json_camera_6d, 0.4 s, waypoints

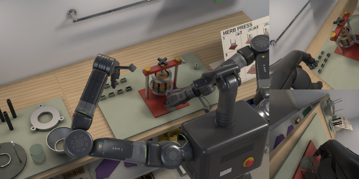R 178 73 1793, -20 23 95, -92 29 -27, 25, tips 17 18 124, 15 72 125, 6 45 65, -10 42 57, -22 41 52. L -84 -36 1586, 1 67 74, -9 74 -67, 40, tips 15 -19 124, 24 -74 125, 6 -75 125, -10 -40 66, -22 -39 59. Base. Camera 1434, -1 -67 -74
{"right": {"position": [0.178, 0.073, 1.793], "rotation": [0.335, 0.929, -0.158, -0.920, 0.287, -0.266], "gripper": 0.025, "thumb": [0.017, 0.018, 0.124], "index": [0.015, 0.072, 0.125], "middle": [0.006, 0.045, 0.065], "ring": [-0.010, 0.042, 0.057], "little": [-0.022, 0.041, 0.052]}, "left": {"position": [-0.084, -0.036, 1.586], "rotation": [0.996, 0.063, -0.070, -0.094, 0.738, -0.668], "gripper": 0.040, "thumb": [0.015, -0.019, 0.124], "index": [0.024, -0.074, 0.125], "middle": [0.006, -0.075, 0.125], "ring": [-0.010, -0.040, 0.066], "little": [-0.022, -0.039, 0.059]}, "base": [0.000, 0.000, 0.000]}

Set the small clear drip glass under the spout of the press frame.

{"right": {"position": [0.168, 0.057, 1.808], "rotation": [0.327, 0.932, -0.158, -0.924, 0.280, -0.261], "gripper": 0.010, "thumb": [0.016, 0.027, 0.123], "index": [0.016, 0.064, 0.124], "middle": [0.006, 0.045, 0.065], "ring": [-0.010, 0.042, 0.057], "little": [-0.021, 0.040, 0.052]}, "left": {"position": [-0.085, -0.036, 1.586], "rotation": [0.996, 0.063, -0.070, -0.094, 0.738, -0.668], "gripper": 0.040, "thumb": [0.016, -0.019, 0.124], "index": [0.024, -0.074, 0.125], "middle": [0.006, -0.075, 0.125], "ring": [-0.010, -0.040, 0.066], "little": [-0.021, -0.039, 0.059]}, "base": [0.000, 0.000, 0.001]}
